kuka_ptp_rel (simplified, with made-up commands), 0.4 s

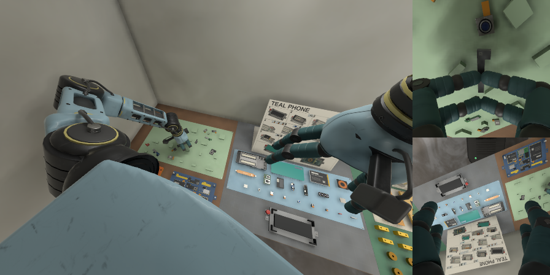R joints 120 31 -79 121 127 -98 5, 280 -54 488, 0 0 -100, 0 100 0, 112, tips 19 -66 131, 19 66 131, -19 66 131, -19 -66 131. L joints 52 77 -101 101 -116 36 101, 362 384 22, 16 -7 -99, 43 90 0, 0, tips 19 7 109, 19 -8 110, -19 -6 108, -19 6 108. Torso joints 884. Base. Camera 110 44 717, 43 32 -84, 60 -80 0

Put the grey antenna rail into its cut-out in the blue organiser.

R: PTP_REL {A1 -0.06, A2 -0.07, A3 -0.07, A4 -0.15, A5 -0.08, A6 -0.02, A7 -0.10}
L: PTP_REL {A1 -5.58, A2 2.91, A3 -3.15, A4 15.95, A5 -17.67, A6 1.99, A7 -5.03}
